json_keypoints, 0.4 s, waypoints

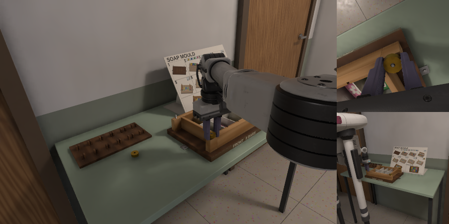R 541 175 83, 0 0 -100, 23 97 0, 25. Base. Camera 168 612 445, 73 -53 -44, -61 -79 -7
{"arm": {"points": [540.9, 175.1, 203.0, 535.3, 153.2, 83.0, 545.8, 197.0, 83.0]}, "base": [0.0, 0.0, 0.000]}

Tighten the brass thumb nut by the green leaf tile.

{"arm": {"points": [540.7, 175.4, 203.9, 546.9, 148.5, 83.9, 533.9, 202.0, 83.9]}, "base": [0.5, -0.1, 0.000]}
